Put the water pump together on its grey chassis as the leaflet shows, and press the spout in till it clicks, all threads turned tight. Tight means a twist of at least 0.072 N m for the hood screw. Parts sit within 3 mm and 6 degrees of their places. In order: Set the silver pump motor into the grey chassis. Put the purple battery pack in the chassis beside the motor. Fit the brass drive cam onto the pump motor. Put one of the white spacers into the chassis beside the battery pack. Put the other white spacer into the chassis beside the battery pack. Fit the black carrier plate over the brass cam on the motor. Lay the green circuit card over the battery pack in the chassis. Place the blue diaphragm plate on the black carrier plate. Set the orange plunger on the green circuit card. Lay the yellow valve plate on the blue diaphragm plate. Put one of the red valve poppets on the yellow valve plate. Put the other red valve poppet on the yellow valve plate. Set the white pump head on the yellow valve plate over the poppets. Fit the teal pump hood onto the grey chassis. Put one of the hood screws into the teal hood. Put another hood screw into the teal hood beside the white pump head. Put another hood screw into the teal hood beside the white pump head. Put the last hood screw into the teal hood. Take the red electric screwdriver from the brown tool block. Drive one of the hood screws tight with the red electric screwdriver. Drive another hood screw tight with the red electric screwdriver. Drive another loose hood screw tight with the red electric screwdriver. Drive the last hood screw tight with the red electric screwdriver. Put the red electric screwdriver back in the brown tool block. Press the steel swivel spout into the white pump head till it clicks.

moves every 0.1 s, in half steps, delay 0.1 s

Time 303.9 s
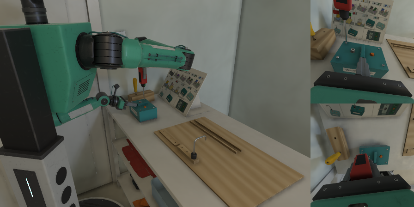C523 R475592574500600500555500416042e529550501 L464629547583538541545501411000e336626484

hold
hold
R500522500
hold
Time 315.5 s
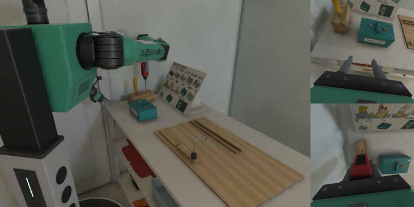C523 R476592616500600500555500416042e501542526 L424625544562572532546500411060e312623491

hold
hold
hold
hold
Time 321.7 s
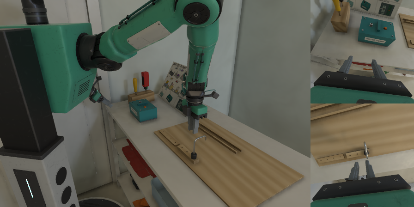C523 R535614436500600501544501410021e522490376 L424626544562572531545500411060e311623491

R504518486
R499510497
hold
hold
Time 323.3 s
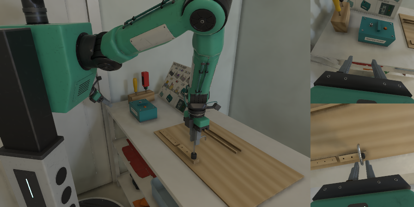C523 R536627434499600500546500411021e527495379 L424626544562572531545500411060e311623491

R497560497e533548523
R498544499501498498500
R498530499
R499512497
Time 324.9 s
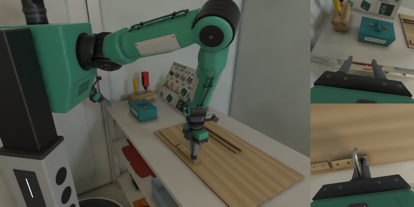C523 R536639434500600500547500412006e534505384 L424626544562572531545500411060e312623491

R493462510499498502500
R473454547500490500500
R449458591500480500500e519516517
R437468619500470500500e539544541
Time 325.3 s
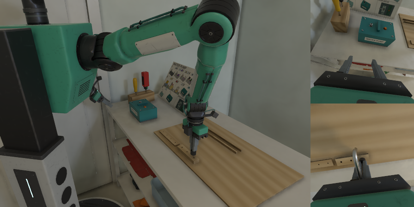C523 R534633437500600500550500413006e533502384 L424626544562572531545500411060e312623491

R434476626500462500500e552556562
R432482630500456500500e559566580
R431480629500454500500e557572595
R431480627502452501500
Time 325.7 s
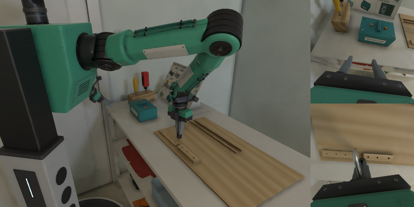C523 R521628463500600500570500429006e543514395 L424626544562572531545500411060e311623491

R430480626502448501500
R431480627502446501500
R431480629503446499500
R431482627503446499500
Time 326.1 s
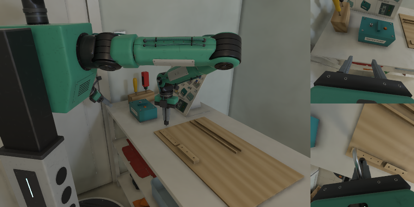C523 R507624490500600500591500459006e552529419 L424626544562572531545500411060e311623491

R431482627500444500500e500560650
R431480627500446500500e488546652
R433478628503448499500e477534647
R431480627502452501500
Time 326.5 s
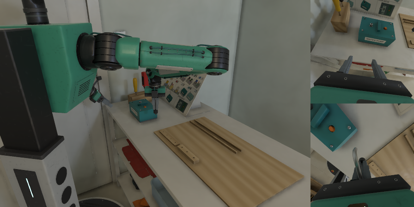C523 R493620517500600500600500497006e552542450 L424626544562572531545500411060e311623491

R431480627502454501500
R432482625502460501500
R435482620503464499500
R443486606503472499500
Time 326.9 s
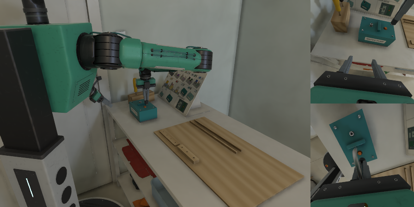C523 R479617543500600500596500530006e544547478 L424626544562572531545500411060e311623491

R453494582503480499500
R472508549
R489520519
R499516502500500500500
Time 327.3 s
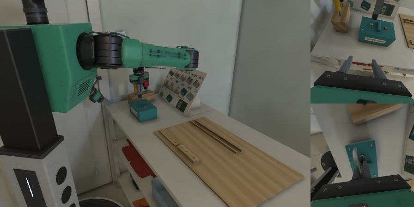C523 R469616561500600501590499544006e534549495 L424626544562572531545500411060e312623491

R499506497
hold
hold
hold
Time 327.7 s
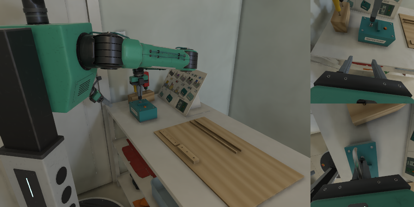C523 R469618562500600501590500544006e533550496 L424626544562572531545500411060e311623491

R499502497
R498506495
R498510495
R499510497
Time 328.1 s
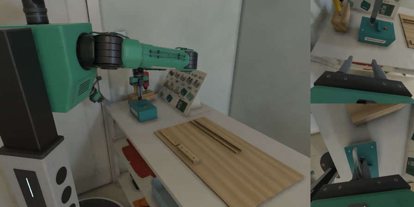C523 R469619561500600501590500544006e533551495 L424626544562572531545500411060e311623491

R498510499
R498508499
R498508499
R498508499
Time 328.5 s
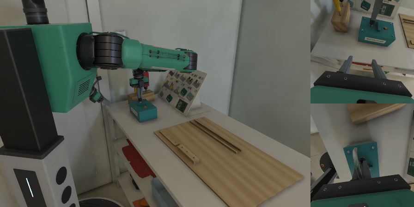C523 R469622561500600501590500544006e533552495 L424626544562572531545500411060e311623491

R498510499
R499510497
R499514497
R499518497
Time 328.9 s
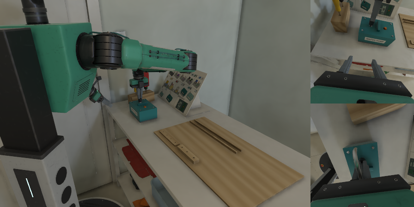C523 R469623561500600501590499544006e533552495 L424626544562572531545500411060e311623491

R499524497
R498526499
R498528499
hold
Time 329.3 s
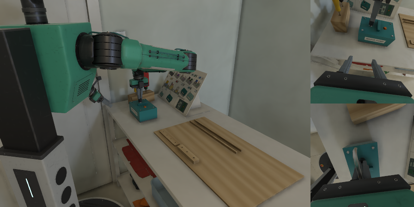C523 R469623561501600501590499544006e532552496 L424626544562572532545500411060e311623491

R500500500
hold
hold
hold
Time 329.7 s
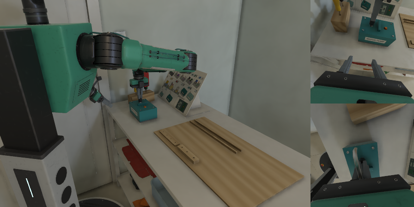C523 R469623562500600500590500544006e533552496 L424626544562572531545500411060e312623491

hold
hold
R496500498 L498500499
R496498498
R496496498
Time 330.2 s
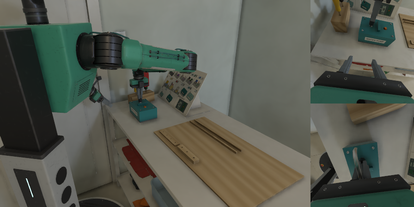C523 R469623561500600501590499544006e533552496 L424626544562572531545500411060e312623491

R498494499
hold
hold
hold
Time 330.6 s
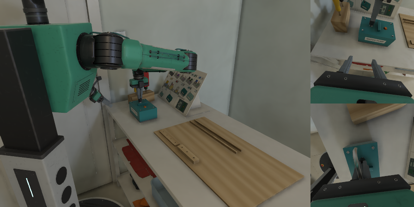C523 R469622561500600501590500544006e533552495 L424626544562572531545500411060e311623491

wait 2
R498498499502500501518
hold
R499484497500500500500
R497460497
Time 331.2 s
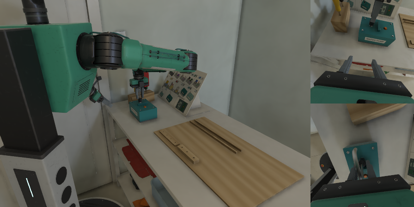C523 R469622562500600501590500544024e533552495 L424626544562572531545500411060e311623491

R498424499
R497398497
R493382482
R487386459
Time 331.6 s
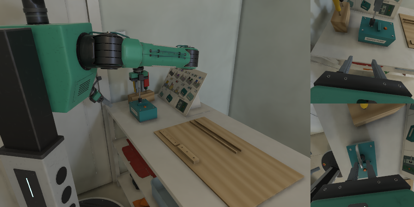C523 R469609561500600501590500544024e534547495 L424626544562572531545500411060e311623491

R478412429
R472444405
R473472403
R477486418498500499540
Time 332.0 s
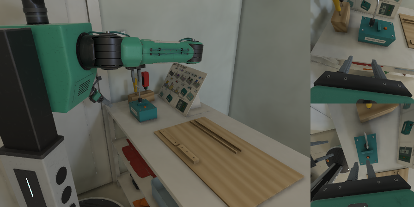C523 R465590548500600502590499544024e539539491 L424626544562572531545500411060e311623491

R482492442498500499540
R488496462497500501540
R493498482499500502524
R497498492500500500500
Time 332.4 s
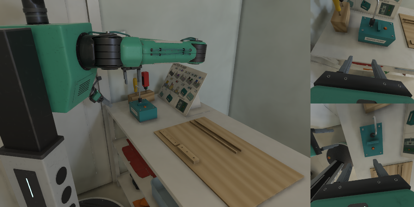C523 R462588536500600501590499544075e541539487 L424626544562572531545500411060e311623491

hold
hold
hold
hold
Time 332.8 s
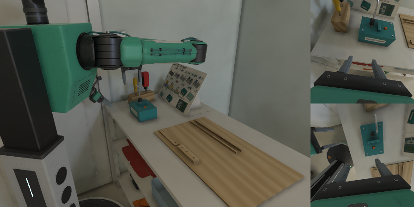C523 R462588535500600501590499544080e541539487 L424626544562572531545500411060e311623491

hold
hold
hold
hold
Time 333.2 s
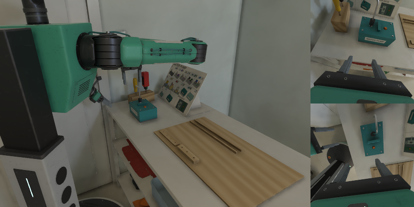C523 R462588535500600501590499544080e541539487 L424626544562572531545500411060e311623491

hold
hold
hold
hold
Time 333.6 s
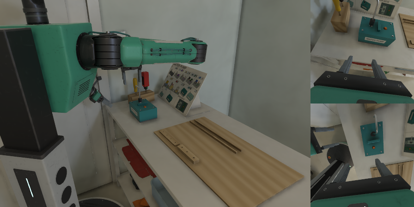C523 R462588535500600501590499544080e541539487 L424626544562572531545500411060e311623491

done
